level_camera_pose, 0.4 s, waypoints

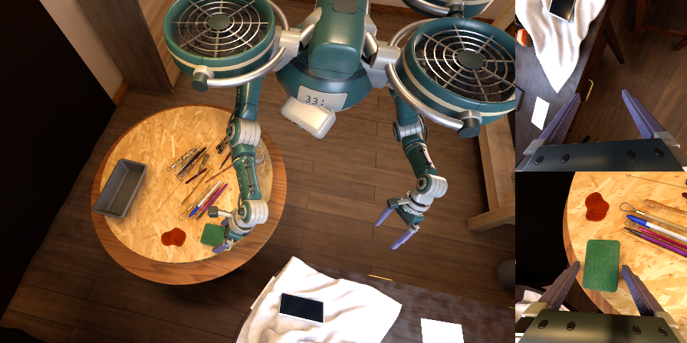R -115 849 181, -47 88 -7, 21 19 96, 80. L 425 896 198, -24 89 -38, -28 32 91, 80. Camera 882, 0 90 43, 100 0 0
R471712295453588493521519596080 L606724300476589462472532591080

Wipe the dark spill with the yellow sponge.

R471713295453588492521520596080
